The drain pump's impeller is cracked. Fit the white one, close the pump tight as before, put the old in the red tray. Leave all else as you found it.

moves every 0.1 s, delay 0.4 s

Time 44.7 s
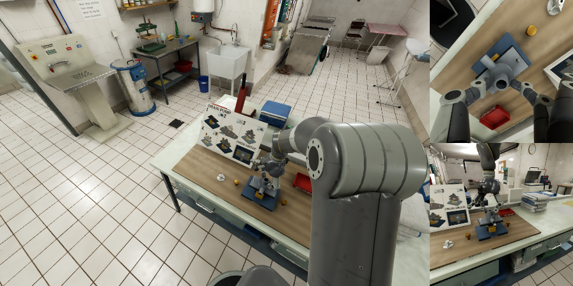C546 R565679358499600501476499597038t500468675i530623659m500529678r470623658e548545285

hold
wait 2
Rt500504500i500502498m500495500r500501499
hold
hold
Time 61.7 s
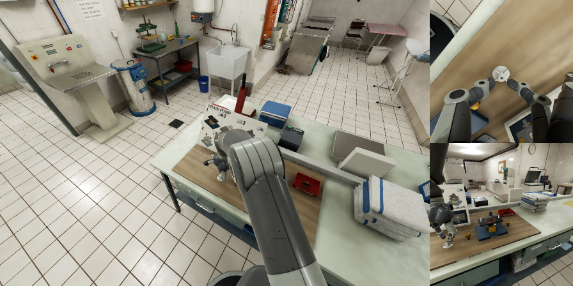C546 R510703383498600506478494597023t500476675i530624657m500522678r470624657e521571302

R500501500
hold
hold
Rt500504500m500495500
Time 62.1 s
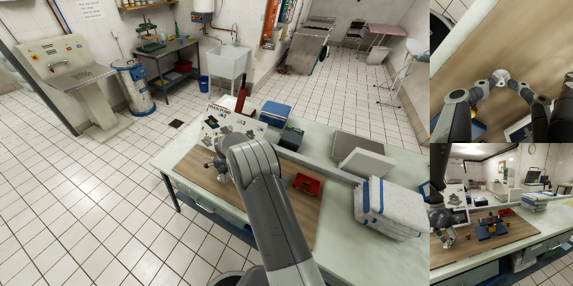C546 R510708383498600506477494597023t500476675i530624657m500522678r470624657e521574305

hold
Rm500495500
Rt500504500m500495500
Rt500504500m500495500
Rt500504500m500495500
Rt500501500m500497499
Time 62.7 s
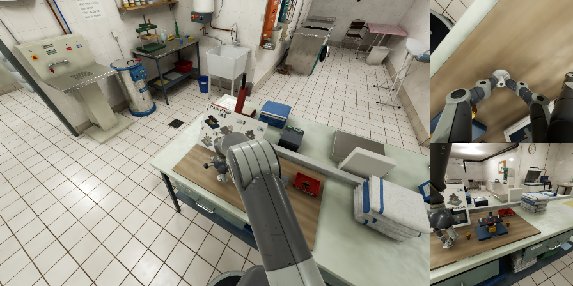C546 R510708383498600506477494597017t500479675i530624657m500519678r470624657e521575305

Rt500504498i500497502m500492496r500496504
Rt500508497i500493506m500486494r500493506
Rt500509496i500493506m500486494r500493506
R500496500i500492506r500492506
R500488500t500509497i500492506m500486495r500492506
R501476499i500492506r500492506
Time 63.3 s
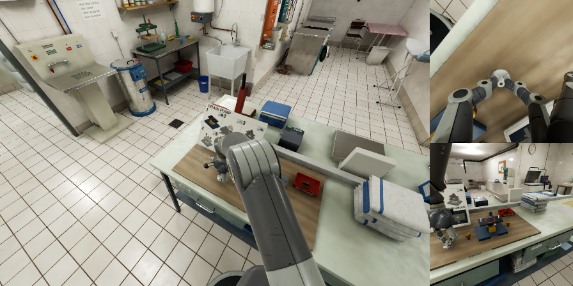C546 R510708383498600506477494597010t500481676i530622659m500515678r470623658e521574305

R503465498i500492505r500492505
R506459497i500492505m500486494r500492505
R511460495i500493504r500493504e504477483
R518465492i500492504r500492504e506477483
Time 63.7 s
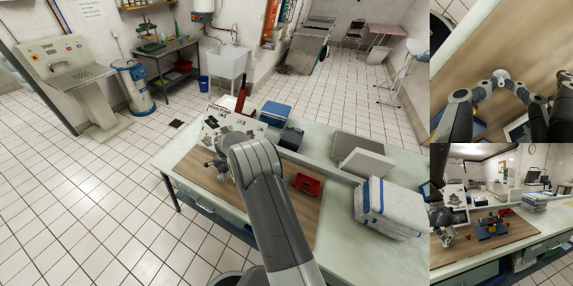C546 R510704383498600506477494597009t500482675i530613666m500514678r470613666e521573304

R523470489e512477485
R530475487i500494503r500494503
R536481484i500494503r500494503
R542488481
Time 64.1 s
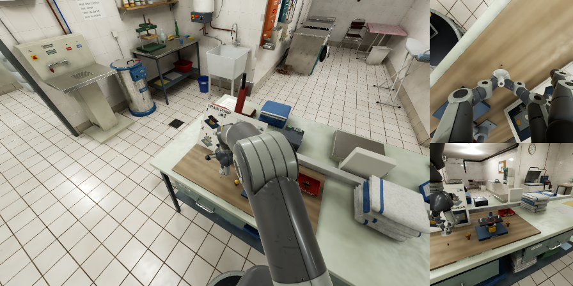C546 R514687382498600507477493597009t500482675i530604672m500514678r470604672e523563297

R546493479t500507497m500489495
R547497479t500508497m500487495
R548499478t500509496
R547501478t500507497m500489495
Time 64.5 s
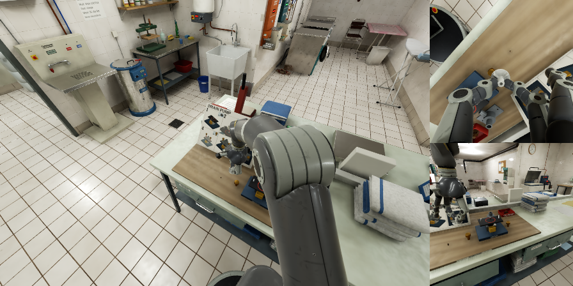C546 R530677374498600507477493597009t500482675i530596676m500514678r470596676e532551289

R545502479t500508497m500487495
R538504482m500488495
R530505487m500487495
R519506492t500505498m500491496e504501500
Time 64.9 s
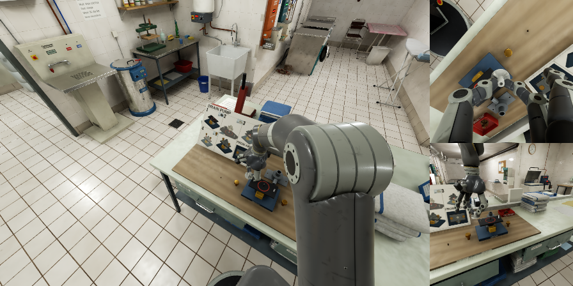C546 R548676366498600506477493597009t500482675i530595677m500514678r470595676e540546285

R508507496t500503499i500502499m500494498r500502499
R501506499i500504498r500504498
R500503500500500499500i500506497r500505497
Rr500505497
